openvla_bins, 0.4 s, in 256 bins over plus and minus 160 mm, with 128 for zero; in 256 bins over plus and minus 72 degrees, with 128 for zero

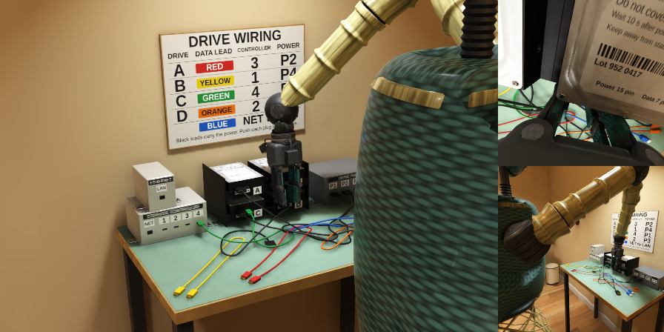R 100 80 1572, 7 97 21, 90 -16 41, 29. Base. Camera 619, -3 -95 -30

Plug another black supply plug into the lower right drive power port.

130 122 120 127 128 128 66 128 128 128
